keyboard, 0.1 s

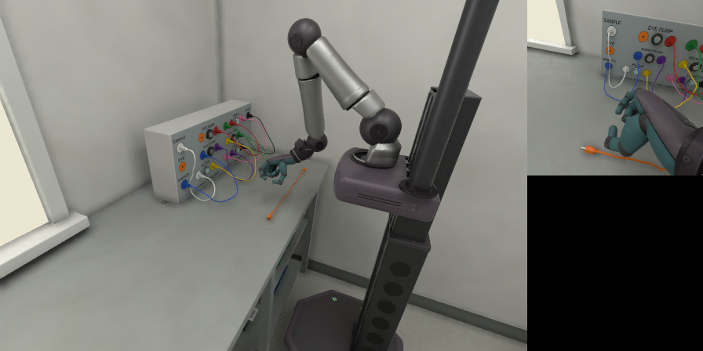R 38 488 901, -32 86 -39, -85 -9 51, 13, tips 18 27 106, 17 67 108, 6 43 75, -10 40 66, -21 39 60. Base. Camera 1455, 2 45 89, 100 -4 0

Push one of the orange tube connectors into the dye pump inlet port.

> d1 f19 s7 q1 l1
